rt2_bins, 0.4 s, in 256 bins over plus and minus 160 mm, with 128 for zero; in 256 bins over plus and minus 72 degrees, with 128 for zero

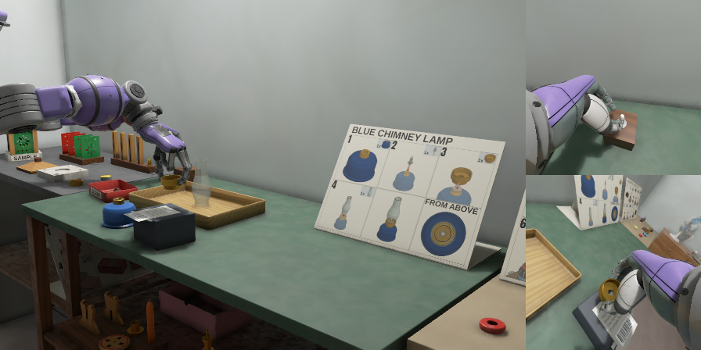R 671 -250 152, 2 2 -100, 73 -68 1, 44, tips 15 15 124, 24 74 125, 6 75 125, -11 43 56. L 784 320 96, 44 -31 -84, -58 -82 0, 12, tips 15 -27 124, 16 -67 126, 7 -43 74, -10 -41 66. Base. Camera 484 -1656 482, 28 93 -22, 96 -29 0

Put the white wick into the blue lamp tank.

0 128 128 128 128 128 128 176 128 128 128 128 128 128 128 128 128 128 128 128 136 122 114 128 128 128 234 128 125 128 128 131 128 128 128 128 128 128 128 128 128 128
